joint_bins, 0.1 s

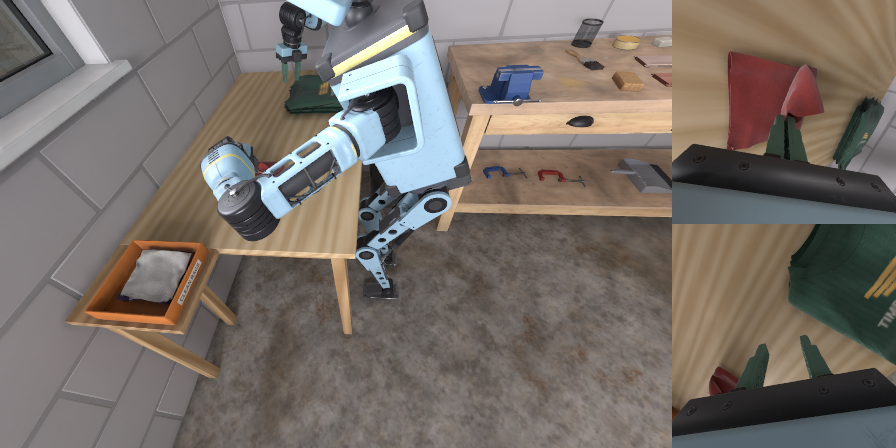R joints 138 74 -104 134 -92 84 105, 407 -317 996, 23 0 -97, -69 -70 -17, 44. L joints 99 46 -90 107 -85 48 54, 481 88 862, 5 -61 -79, -1 -79 62, 3. Torso joints 416. Base. Camera 55 823 1481, 13 -62 -77, -99 -11 -8

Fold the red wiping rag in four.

128 128 128 128 128 128 128 103 120 133 132 126 137 121 112 0 128 128 128 128
